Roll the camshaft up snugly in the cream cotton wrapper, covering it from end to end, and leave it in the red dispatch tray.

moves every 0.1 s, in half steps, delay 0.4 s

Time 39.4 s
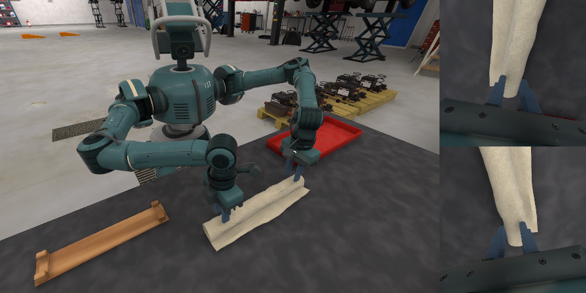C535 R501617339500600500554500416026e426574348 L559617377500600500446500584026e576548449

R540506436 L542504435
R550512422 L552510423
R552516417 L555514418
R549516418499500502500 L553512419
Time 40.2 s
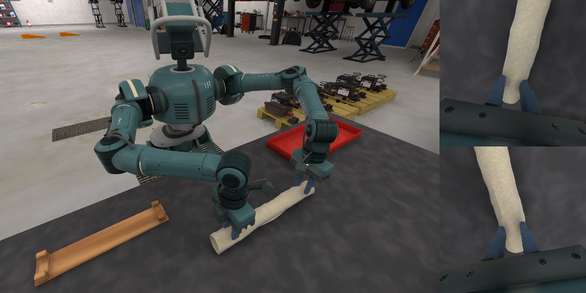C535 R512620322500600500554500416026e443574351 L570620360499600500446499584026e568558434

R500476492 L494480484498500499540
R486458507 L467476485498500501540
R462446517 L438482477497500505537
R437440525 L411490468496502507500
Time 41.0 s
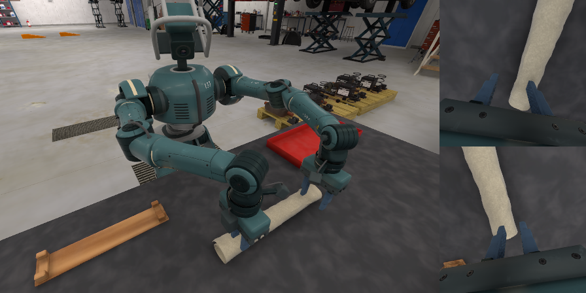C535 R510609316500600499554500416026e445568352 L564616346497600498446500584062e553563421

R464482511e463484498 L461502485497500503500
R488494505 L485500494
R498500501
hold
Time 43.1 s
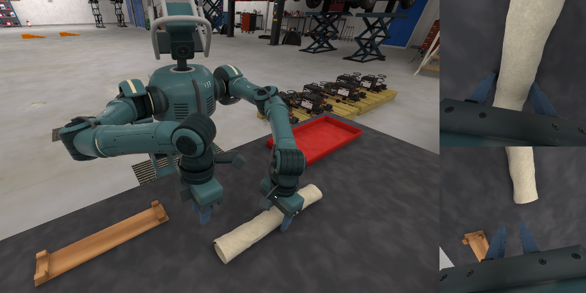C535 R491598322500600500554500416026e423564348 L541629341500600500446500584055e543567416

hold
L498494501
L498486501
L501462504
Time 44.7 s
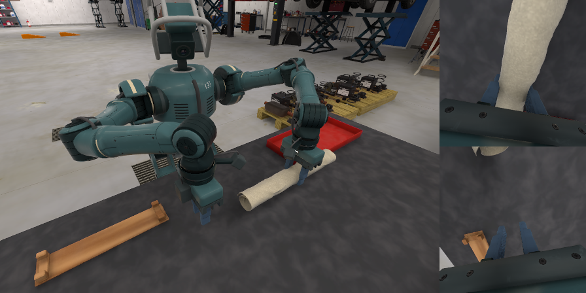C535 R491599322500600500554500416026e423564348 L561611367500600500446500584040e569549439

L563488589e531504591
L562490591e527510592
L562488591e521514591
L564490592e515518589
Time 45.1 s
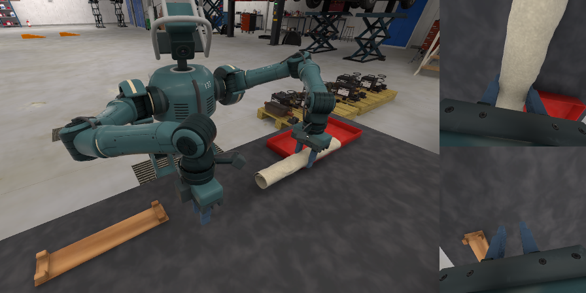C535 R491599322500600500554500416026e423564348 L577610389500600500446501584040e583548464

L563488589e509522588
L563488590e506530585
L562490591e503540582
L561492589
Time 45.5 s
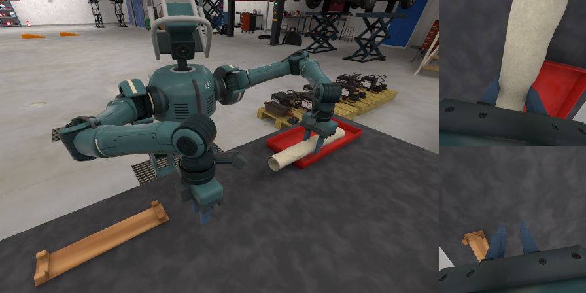C535 R491598322500600500554500416026e423564348 L591610409500600500446501584040e588551485

L563494589
L559496582
L551502572
L534502551
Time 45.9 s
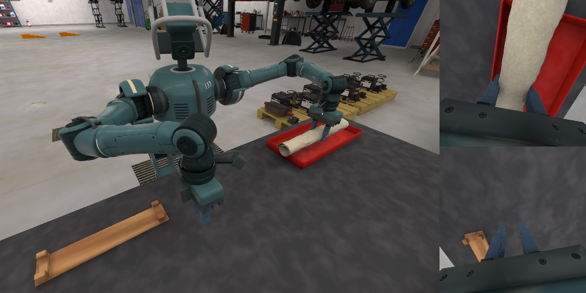C535 R491599322500600500554500416026e423564348 L605611429500600500446500584040e589560503

L516496525
L504490507
L500490500
L498490499
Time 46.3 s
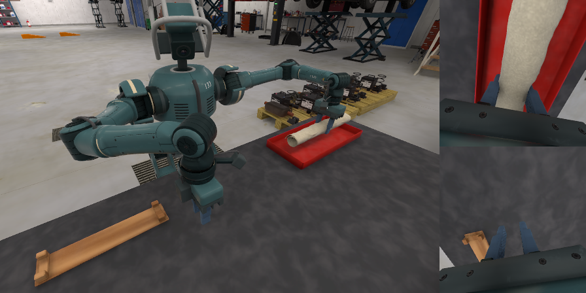C535 R491598322500600500554500416026e423564348 L617613445500600500446500584040e587567514

hold
hold
hold
hold
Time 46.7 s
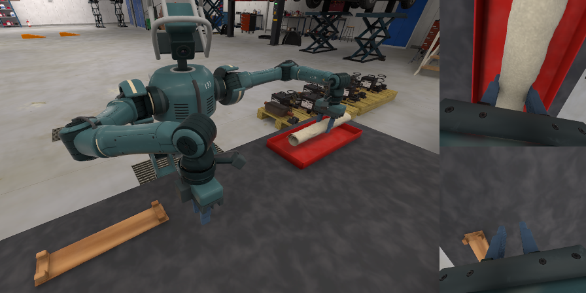C535 R491598322500600500554500416026e423564348 L618613446500600500446500584040e587567515

L496486499
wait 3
L498506501499498502500
L497524503
L496540507
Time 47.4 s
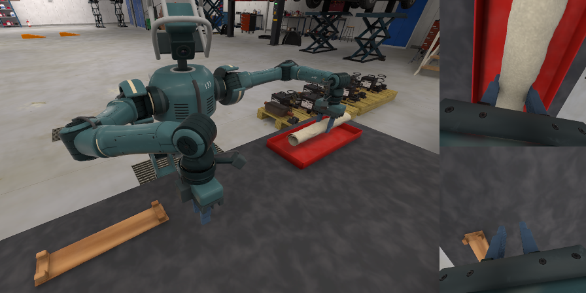C535 R491598322500600500554500416026e423564348 L617613446500600500446500584040e587567515

L495544509
L493536511
L491522512
L492508508
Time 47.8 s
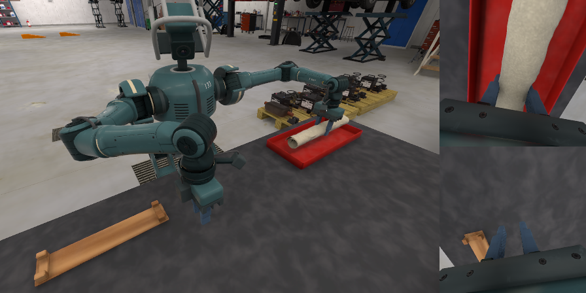C535 R491598322500600500554500416026e423564348 L617618446500600500445500584040e587568515

L495506503501500498524
hold
hold
hold
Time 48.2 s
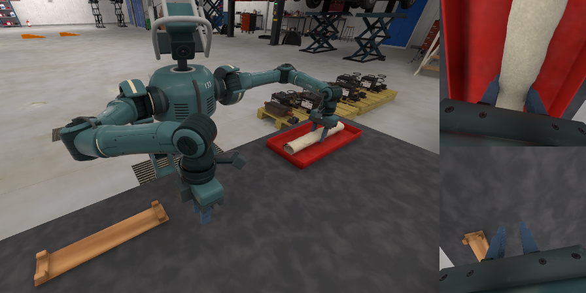C535 R491598322500600500554500416026e423564348 L616628449500600500445500584040e586571518

hold
L499488502
L499468502
L499440504
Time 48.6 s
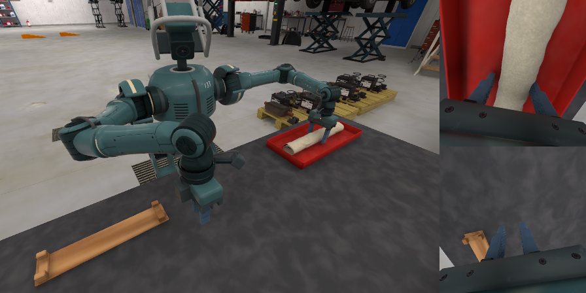C535 R491598322500600500554500416026e423564348 L616627449501600500445501584064e586572518

L496420507
L487410517
L483414526
L483436524
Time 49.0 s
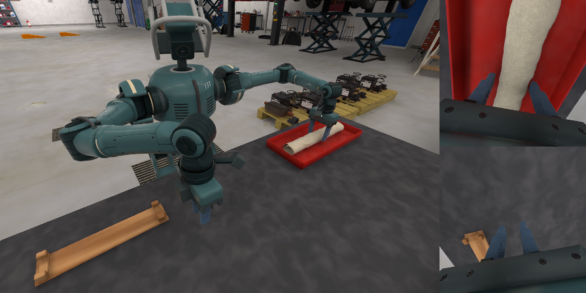C535 R491598322500600500554500416026e423564348 L615623449501600500445500584064e586572518

L487458519
L493480511
hold
hold
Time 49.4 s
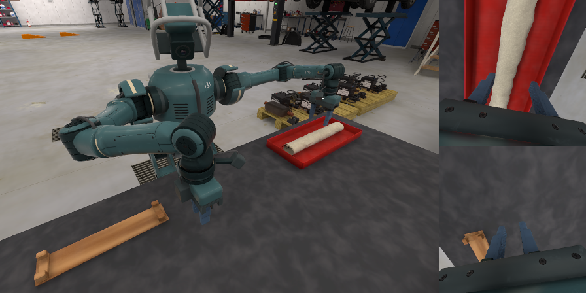C535 R491598322500600500554500416026e423564348 L612603454501600500445501584064e584571521

hold
hold
hold
L502502501
hold
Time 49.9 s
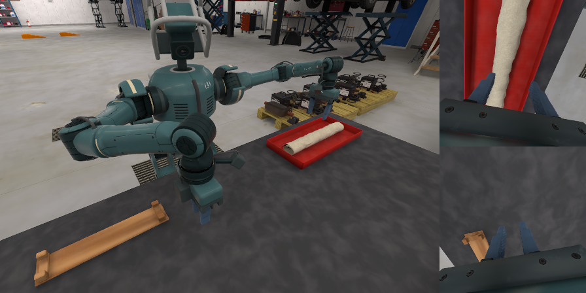C535 R491598322500600500554500416026e423564348 L611600455501600500445500584064e584571521

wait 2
E508500
E531500
E564500
E596500
E619500
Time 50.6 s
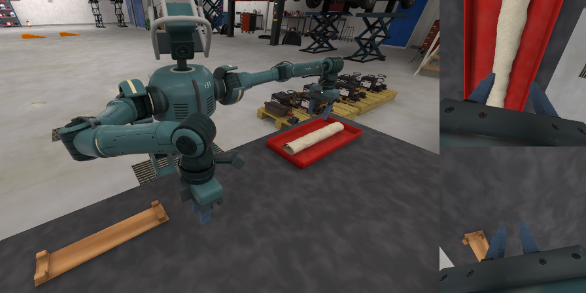C535 R491598322500600500554500416026e423564348 L612601455501600500445500584064e584571521

E625500
E615500
L501500499 E588500
E553500
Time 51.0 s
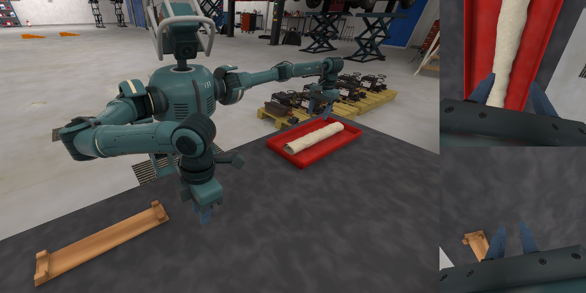C535 R491598322500600500554500416026e423564348 L612601455501600500445500584064e584571521

L500500500
hold
hold
hold
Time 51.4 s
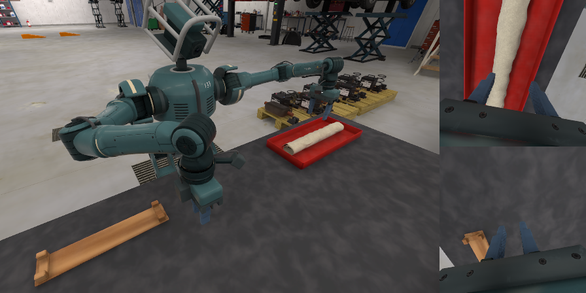C535 R491598322500600500554500416026e423564348 L612601455501600500445500584064e584571521

hold
hold
hold
hold
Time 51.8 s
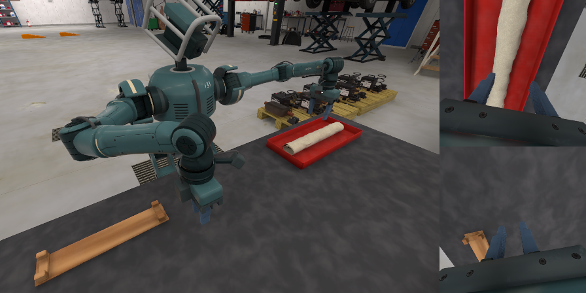C535 R491598322500600500554500416026e423564348 L612601455501600500445500584064e584571521

hold
hold
hold
hold
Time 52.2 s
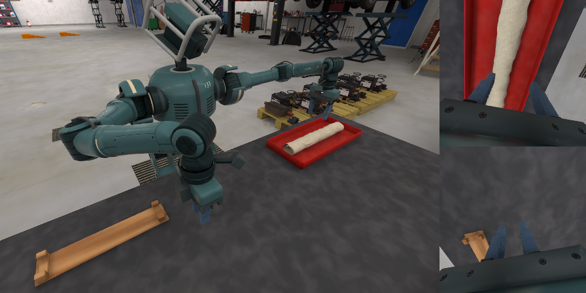C535 R491598322500600500554500416026e423564348 L612601455501600500445500584064e584571521

hold
hold
hold
hold
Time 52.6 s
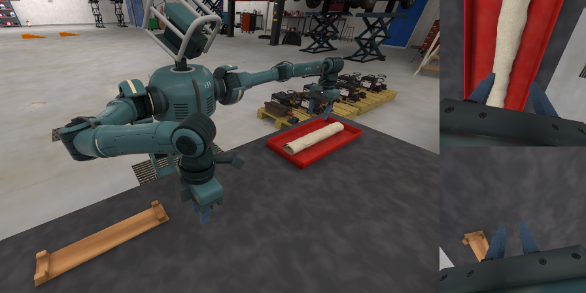C535 R491598322500600500554500416026e423564348 L612601455501600500445500584064e584571521

done
